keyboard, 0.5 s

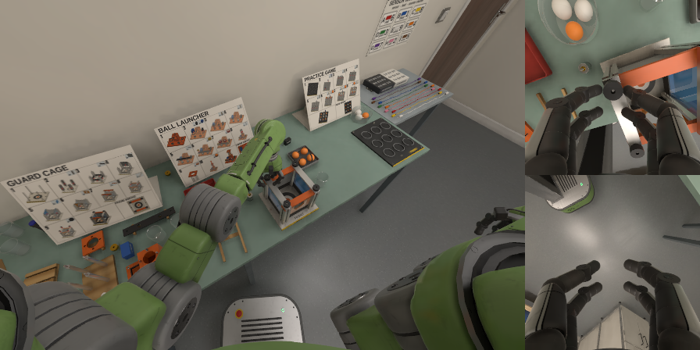R 599 536 166, 0 100 0, 31 0 95, 32, tips 18 -24 146, 18 24 147, -18 24 147, -18 -24 147. L 21 673 455, 0 100 0, 99 0 16, 27, tips 18 21 147, 18 -22 146, -18 -22 146, -18 22 146. Base. Camera 843, 0 81 58, 100 0 0

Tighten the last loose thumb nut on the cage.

L> a5 r1 e15 x10 thumb 0 -4 -2 index 0 5 -2 middle 0 6 -2 ring 0 -6 -2
